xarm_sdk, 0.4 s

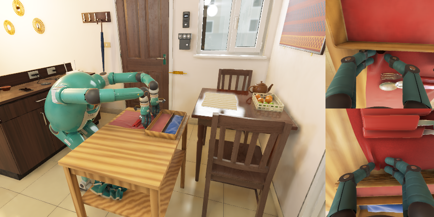R 624 -77 777, 3 0 -100, 0 100 0, 21, tips 0 -20 145, 12 20 146, -12 18 146. L 629 94 777, 5 0 -100, 0 -100 0, 21, tips 0 19 145, 12 -16 147, -12 -21 146. Base. Camera 1073 -1063 1356, -29 87 -39, 95 31 -1
right.set_servo_cartesian([624.5, -76.6, 777.0, 179.8, 1.9, -179.8])
right.set_gripper_position(145)
right.move_thumb(0.0, -19.6, 145.3)
right.move_index(11.5, 19.8, 146.1)
right.move_middle(-11.5, 18.2, 146.5)
left.set_servo_cartesian([628.8, 94.4, 777.1, 179.9, -2.8, -0.1])
left.set_gripper_position(139)
left.move_thumb(0.0, 18.8, 145.4)
left.move_index(11.5, -16.5, 146.9)
left.move_middle(-11.5, -21.3, 146.2)
base.move(0.0, 0.0, 0.0)

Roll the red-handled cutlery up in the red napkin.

right.set_servo_cartesian([624.7, -71.1, 773.4, 179.9, 1.9, -179.7])
right.set_gripper_position(61)
right.move_thumb(0.0, -13.0, 145.2)
right.move_index(11.5, 14.8, 146.1)
right.move_middle(-11.5, 10.5, 146.4)
left.set_servo_cartesian([628.7, 88.4, 774.3, 179.7, -2.8, -0.1])
left.set_gripper_position(39)
left.move_thumb(0.0, 10.9, 145.4)
left.move_index(11.5, -7.0, 146.5)
left.move_middle(-11.5, -14.7, 146.4)
base.move(0.2, -0.2, 0.0)
